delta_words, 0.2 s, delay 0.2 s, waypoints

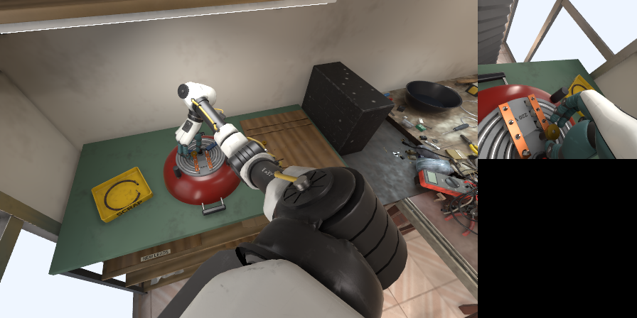R -179 591 509, 0 100 0, -66 0 -75, 28, tips 15 25 124, 24 68 125, 6 68 125, -10 40 66, -21 39 60. Base. Head -51 51. Camera 732, 0 78 63, 100 0 0

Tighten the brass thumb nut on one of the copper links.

R right 1 ccw 2 close 1t499501500i500500500m500500500r500500500l500500499 B500500500
